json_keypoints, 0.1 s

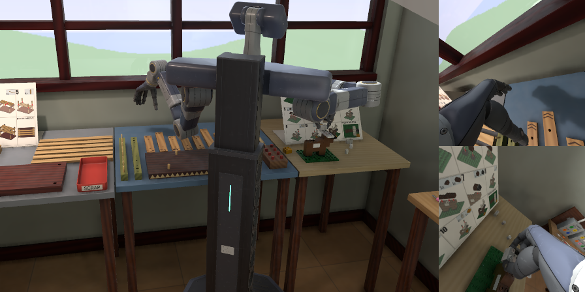R 541 -247 132, -3 0 -100, 47 -88 -1, 15, tips 16 25 124, 15 66 125, 7 45 63, -10 43 56, -22 42 50. L 434 580 166, 0 0 -100, -50 -87 0, 96, tips 15 12 123, 21 -106 124, 4 -106 125, -13 -107 122, -28 -104 102. Base. Camera -1363 -300 804, 88 25 -39, 29 -96 3
{"right": {"points": [544.7, -246.3, 252.3, 533.0, -230.9, 132.6, 549.7, -262.3, 132.2], "thumb": [16.0, 25.3, 124.2], "index": [14.8, 66.3, 125.5], "middle": [6.5, 45.3, 62.8], "ring": [-9.8, 42.8, 55.7], "little": [-21.9, 41.9, 50.5]}, "left": {"points": [433.6, 580.9, 286.2, 404.6, 530.1, 166.5, 462.6, 630.6, 166.0], "thumb": [15.0, 12.0, 123.1], "index": [21.1, -105.7, 124.2], "middle": [4.0, -106.2, 125.3], "ring": [-12.6, -106.9, 121.5], "little": [-28.2, -104.4, 102.2]}, "base": [0.0, 0.0, 0.000]}

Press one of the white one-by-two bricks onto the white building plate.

{"right": {"points": [544.6, -246.4, 252.2, 533.4, -231.9, 132.5, 549.1, -261.4, 132.1], "thumb": [16.0, 24.3, 124.2], "index": [15.8, 67.3, 125.5], "middle": [6.5, 44.6, 62.4], "ring": [-9.9, 43.0, 55.7], "little": [-21.5, 42.0, 50.4]}, "left": {"points": [433.5, 580.7, 286.5, 404.5, 530.1, 166.6, 462.5, 630.6, 166.4]}, "base": [0.0, -0.3, 0.000]}
